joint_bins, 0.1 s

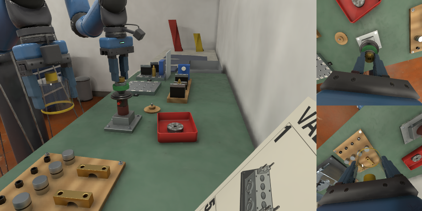R joints 24 -12 128 0 -107 0, 351 -334 180, 14 -6 -99, 40 92 0, 71. L joints -44 20 90 0 -109 -167, 419 -108 175, 0 0 -100, -50 -86 0, 27. Torso joints 845. Camera 672 -726 340, -19 91 -38, 98 19 -2

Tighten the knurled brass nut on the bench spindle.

128 128 128 128 128 128 160 128 128 128 128 128 128 45 128
